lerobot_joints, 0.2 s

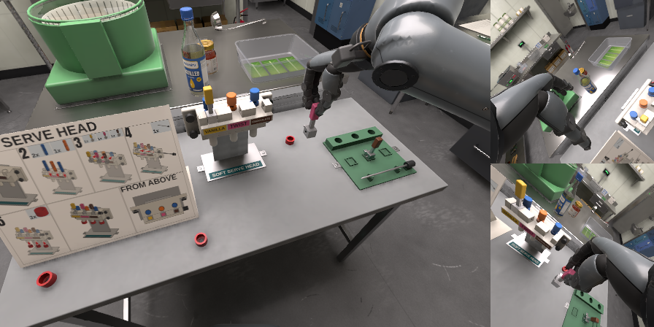R joints 54 75 -32 132 74 -80 46, 521 -147 274, -1 0 -100, 93 37 -1, 9, tips 17 33 124, 25 60 125, 6 59 125, -13 42 57. L joints 101 71 -53 79 -95 96 -150, 577 193 484, 0 0 -100, -100 0 0, 96, tips 17 13 122, 29 -106 123, 6 -107 125, -18 -107 121. Torso joints 600. Base. Head 0 50. Camera 128 0 551, 65 0 -76, 0 -100 0
{"right_j1.pos": 54.0, "right_j2.pos": 74.8, "right_j3.pos": -32.4, "right_j4.pos": 132.3, "right_j5.pos": 74.0, "right_j6.pos": -79.7, "right_j7.pos": 46.1, "right_grip.pos": 10, "right_thumb_x.pos": 17.0, "right_thumb_y.pos": 33.3, "right_thumb_z.pos": 123.6, "right_index_x.pos": 24.7, "right_index_y.pos": 60.0, "right_index_z.pos": 124.8, "right_middle_x.pos": 5.6, "right_middle_y.pos": 58.6, "right_middle_z.pos": 124.6, "right_ring_x.pos": -13.5, "right_ring_y.pos": 42.1, "right_ring_z.pos": 56.9, "left_j1.pos": 101.5, "left_j2.pos": 71.3, "left_j3.pos": -53.4, "left_j4.pos": 78.7, "left_j5.pos": -95.0, "left_j6.pos": 96.1, "left_j7.pos": -149.6, "left_grip.pos": 100, "left_thumb_x.pos": 16.9, "left_thumb_y.pos": 12.6, "left_thumb_z.pos": 122.0, "left_index_x.pos": 29.1, "left_index_y.pos": -106.0, "left_index_z.pos": 123.5, "left_middle_x.pos": 5.6, "left_middle_y.pos": -106.9, "left_middle_z.pos": 124.6, "left_ring_x.pos": -18.0, "left_ring_y.pos": -107.0, "left_ring_z.pos": 121.0, "t1.pos": 600.4, "forward.pos": 0.0, "left.pos": 0.0, "turn_left.pos": 0.0, "pan.pos": -0.1, "tilt.pos": 49.5}

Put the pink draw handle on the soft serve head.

{"right_j1.pos": 61.7, "right_j2.pos": 67.7, "right_j3.pos": -36.2, "right_j4.pos": 133.0, "right_j5.pos": 72.5, "right_j6.pos": -85.8, "right_j7.pos": 53.1, "right_grip.pos": 0, "right_thumb_x.pos": 18.7, "right_thumb_y.pos": 50.0, "right_thumb_z.pos": 117.7, "right_index_x.pos": 23.7, "right_index_y.pos": 50.9, "right_index_z.pos": 121.8, "right_middle_x.pos": 5.6, "right_middle_y.pos": 50.8, "right_middle_z.pos": 120.9, "right_ring_x.pos": -13.2, "right_ring_y.pos": 41.4, "right_ring_z.pos": 57.4, "left_j1.pos": 101.4, "left_j2.pos": 71.3, "left_j3.pos": -53.4, "left_j4.pos": 78.7, "left_j5.pos": -95.0, "left_j6.pos": 96.1, "left_j7.pos": -149.6, "left_grip.pos": 100, "left_thumb_x.pos": 16.8, "left_thumb_y.pos": 12.6, "left_thumb_z.pos": 122.0, "left_index_x.pos": 29.1, "left_index_y.pos": -106.0, "left_index_z.pos": 123.5, "left_middle_x.pos": 5.6, "left_middle_y.pos": -106.9, "left_middle_z.pos": 124.6, "left_ring_x.pos": -18.0, "left_ring_y.pos": -107.0, "left_ring_z.pos": 121.0, "t1.pos": 600.5, "forward.pos": 0.0, "left.pos": 0.0, "turn_left.pos": 0.0, "pan.pos": -0.1, "tilt.pos": 49.5}
